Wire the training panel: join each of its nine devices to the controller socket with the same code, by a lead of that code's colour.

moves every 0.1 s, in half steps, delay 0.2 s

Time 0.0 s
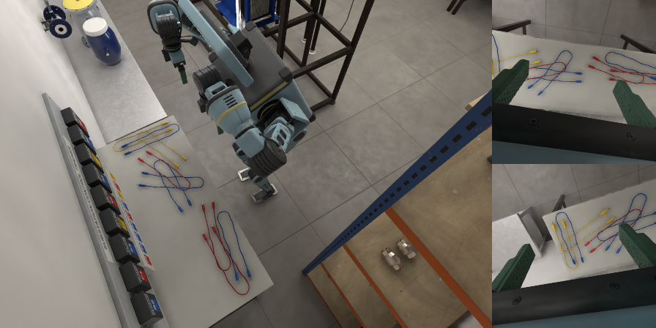C562 R432727479500600499543499410110e415698550 L470726417499600500544500410110e516702363

hold
R502492501e483516486 L502492501e475516493
R504476501499500502500e460536463 L503476502499500502500e446528488
R500460500e460530453 L500460500e459504493
R498452499e484496469 L500452500e489472501
R502452501e502468491 L503452500500500500500e506458505
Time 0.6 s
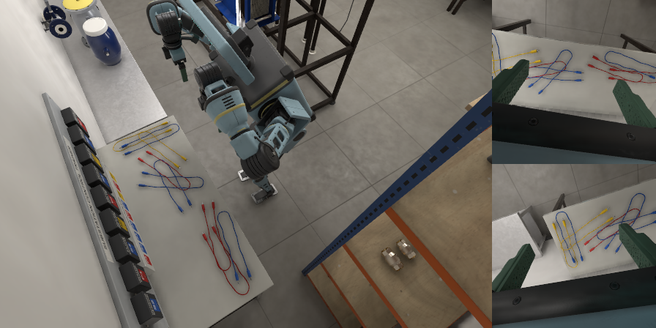C562 R433724479500600499543499410110e411701547 L471723417499600499543500410110e511704362

R503462502e509462502 L503464500e510460503
R497482498e505476504 L497482498501500498500e507476501
R492502497501500498500 L492500497e498496499
R494508498
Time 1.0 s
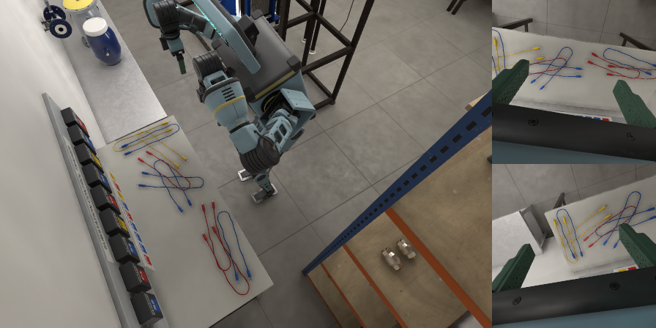C562 R433713479499600499543499410110e410697543 L471713417498600499543500410110e510697362

hold
L503496502
hold
B500501500
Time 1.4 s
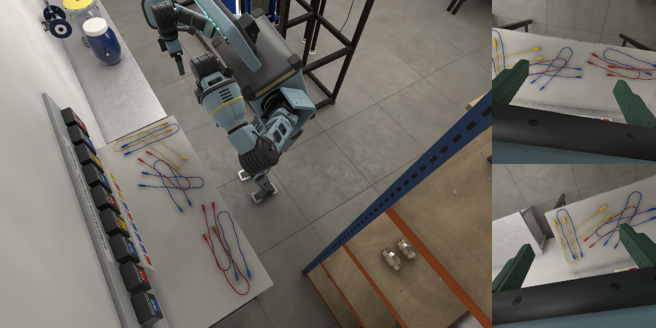C562 R432715478500600499543499410110e410697544 L470714416499600500543500410110e510696362

B502504501
B505509502
B508515504
B510521505
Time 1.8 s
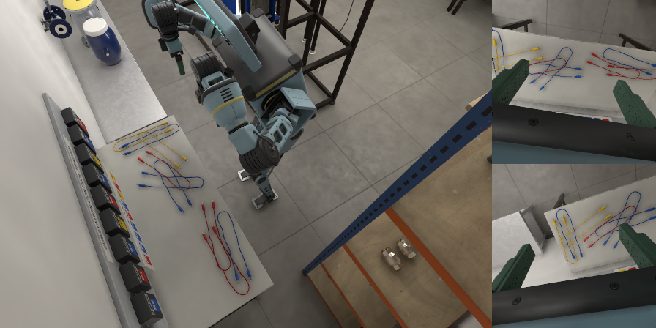C562 R432714478500600499543499410110e410697543 L470714416499600499544500410110e510696362

B512525506
B513528507
B515532508
B517535508
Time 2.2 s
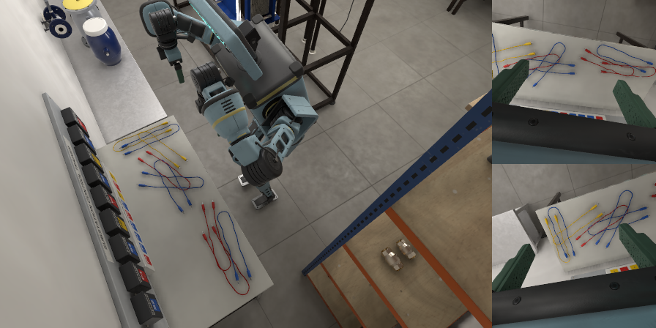C562 R432714468500600499544499410110e409697532 L471714406499600499545500411110e512696352

B518536508
B518537509
B517537509
B517536508
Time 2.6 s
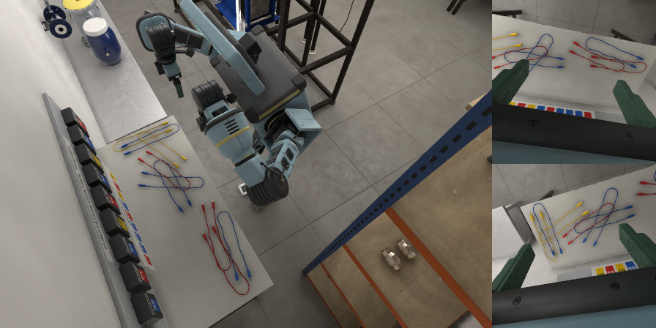C562 R433714449500600499546499411110e408697514 L473714389499600499547500412110e515696336

B517534508
B516533508
B514530507
B512526506
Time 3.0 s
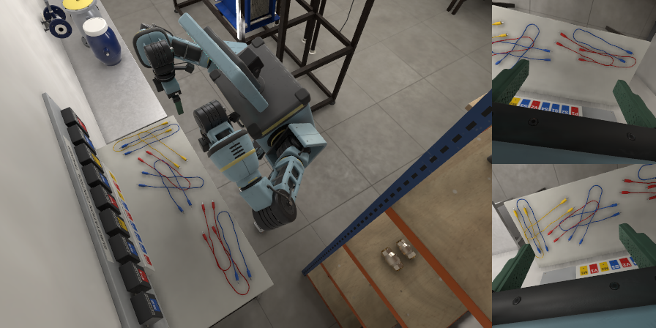C562 R434714427500600499549499413110e408697493 L477714368499600499549500413110e519696319

B510521505
B508517504
B506512503
B504507502
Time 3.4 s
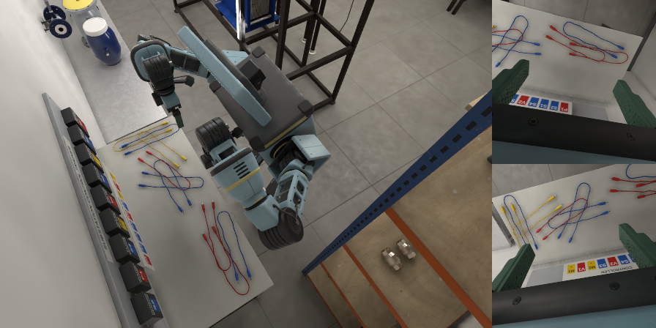C562 R436714415500600499550499414110e408697478 L479714356499600500551500414110e523696306

hold
hold
hold
hold
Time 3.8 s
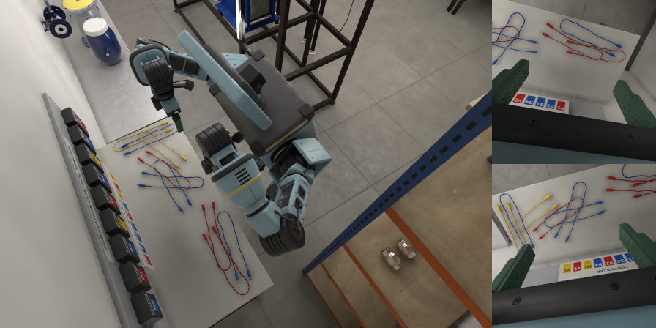C562 R436714411500600499551499414110e408697474 L479714352499600500551500414110e524696302

hold
hold
L499500502
L499502507503500500500
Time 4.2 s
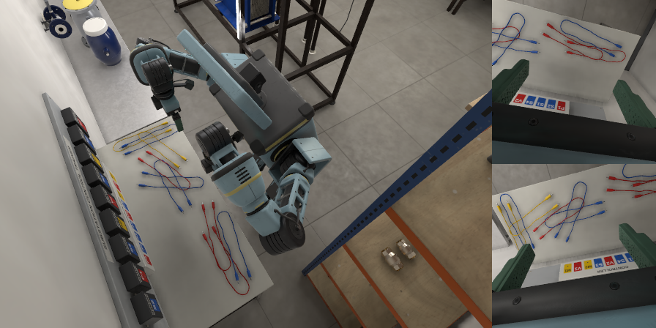C562 R436714411500600499551499414110e408697474 L479714353499600499551500414110e524696302

L498504512507498501500
L497506513510498500500
L497506520514496498500
L496506528517494498500e502504497
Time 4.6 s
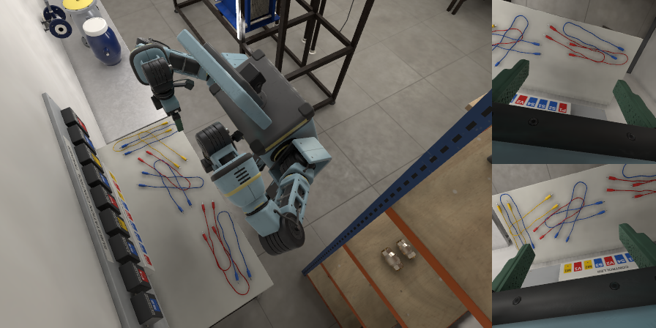C562 R436714411500600499551499414110e408697474 L479714354499600502552502414110e523697302

L494506533522494497500e505504497
L495506539525492497500e504506495
L494506543528490497500e502510494
L494502546532488495500e503512492
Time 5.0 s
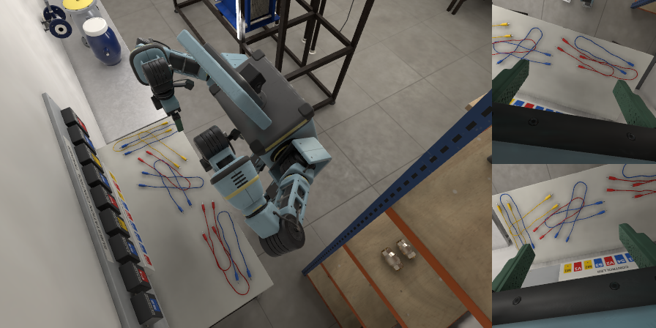C562 R436714411500600499551499414110e408697474 L478715359500599514555512417110e524698301

L493500551536486493500e502512494
L492492555539484493500e502512494
L491490557542482490500e501516493
L488482557544480486500e499514494
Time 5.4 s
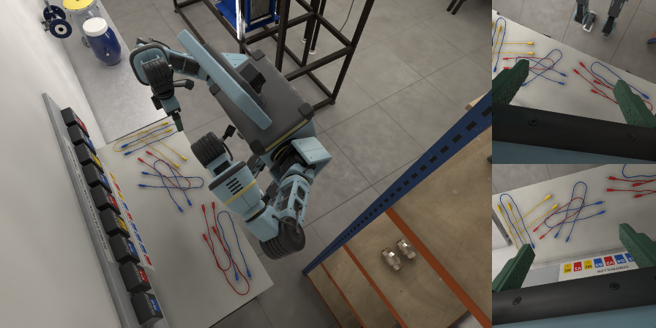C562 R436714411500600499551499414110e408696474 L476716371501592540564530429110e524700300

L484474556546478483500e503514492
L479468555551474481500e500522490
L475462551553470478500e503522490
L468454544554468474500e505520491
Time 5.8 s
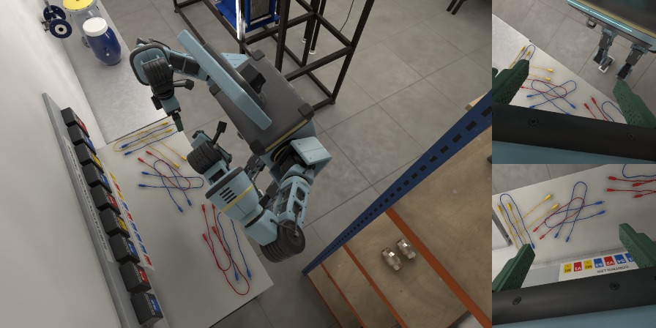C562 R436714411500600499551499414110e408697474 L473712383502573568577542452110e524703299

L461450533554466471500e505520491
L453446524556464468500e505522491
L446444513557462466500e507522491
L437450499558462462500e507522491
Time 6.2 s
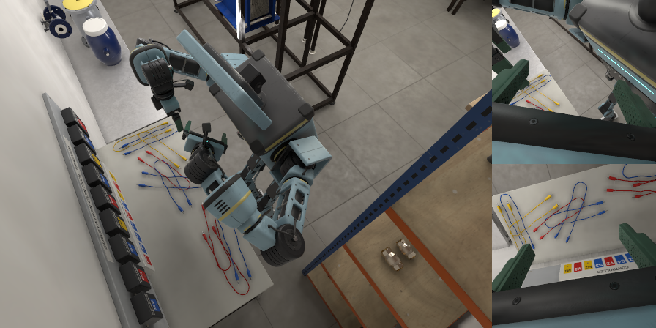C562 R436714411500600499551499414110e408697474 L466701392493542591592537490110e524707297

L430446485559460458500
L426452474560458453500
L421464461561458449500
L423466449561460446500
